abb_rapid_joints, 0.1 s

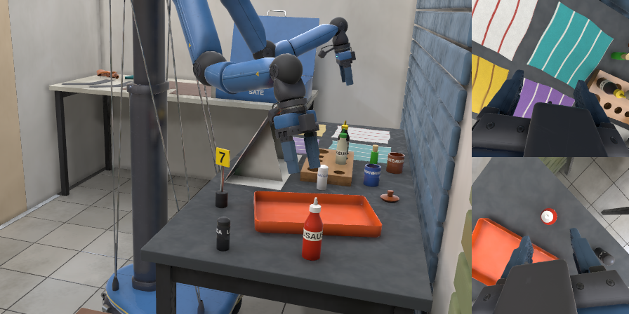R joints 40 25 78 1 -83 -4, 530 -581 218, 28 -20 -94, -59 -81 0, 59. L joints 27 25 92 3 -102 -12, 570 449 282, 25 6 -97, 24 -97 0, 79. Torso joints 841. Base. Camera 649 -1686 568, -24 93 -29, 97 26 4
T_ROB_R: MoveAbsJ [39.7,24.9,77.9,1.5,-82.7,-3.5], vmax, fine, tool0;
T_ROB_R: g_MoveTo 59.3;
T_ROB_L: MoveAbsJ [26.7,24.6,91.7,3.4,-101.6,-11.6], vmax, fine, tool0;
T_ROB_L: g_MoveTo 79.4;
Set_torso [841.2];
Set_base [0.0,0.0,0.0];

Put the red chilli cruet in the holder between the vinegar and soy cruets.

T_ROB_R: MoveAbsJ [39.1,26.0,72.7,1.3,-78.4,-3.3], vmax, fine, tool0;
T_ROB_R: g_MoveTo 56.3;
T_ROB_L: MoveAbsJ [26.8,24.7,91.5,3.5,-101.6,-11.7], vmax, fine, tool0;
Set_base [0.1,-0.2,0.0];
